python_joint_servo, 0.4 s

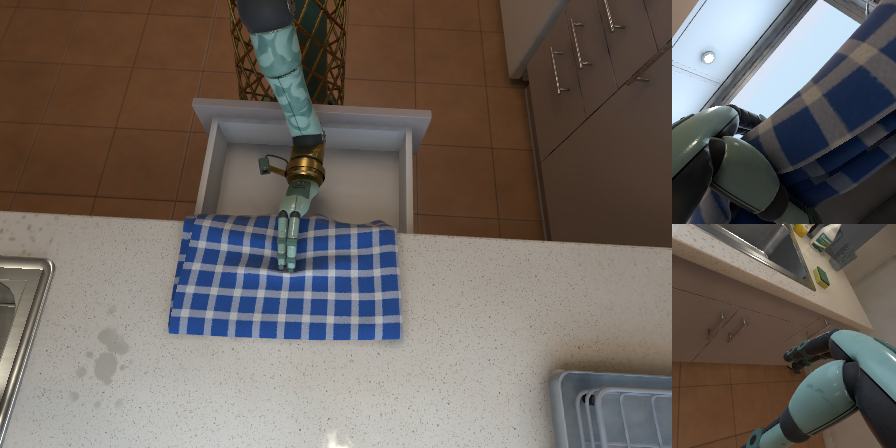R joints 143 6 60 90 108 63 -105, 428 5 1043, 0 0 -100, 100 0 0, 81, tips 13 -10 103, 18 89 104, 3 90 105. L joints 102 43 -23 86 0 82 15, 402 567 878, 60 59 -53, -38 -38 -85, 81, tips 13 13 102, 18 -88 104, 4 -89 105. Torso joints 635. Camera 461 728 1457, -23 -24 -94, -74 67 1
right.servo_j([2.504, 0.104, 1.042, 1.574, 1.890, 1.091, -1.829])
right.gripper.move(0.081)
right.move_thumb(0.013, -0.010, 0.103)
right.move_index(0.018, 0.089, 0.104)
right.move_middle(0.003, 0.090, 0.105)
left.servo_j([1.784, 0.748, -0.397, 1.500, 0.000, 1.430, 0.253])
left.gripper.move(0.081)
left.move_thumb(0.013, 0.013, 0.102)
left.move_index(0.018, -0.088, 0.104)
left.move_middle(0.004, -0.089, 0.105)
torso.move(0.635)

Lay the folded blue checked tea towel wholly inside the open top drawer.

right.servo_j([2.506, 0.107, 1.041, 1.578, 1.890, 1.090, -1.827])
left.servo_j([1.848, 0.734, -0.437, 1.620, -0.006, 1.504, 0.251])
left.move_thumb(0.013, 0.010, 0.104)
left.move_index(0.018, -0.089, 0.105)
left.move_middle(0.004, -0.090, 0.105)
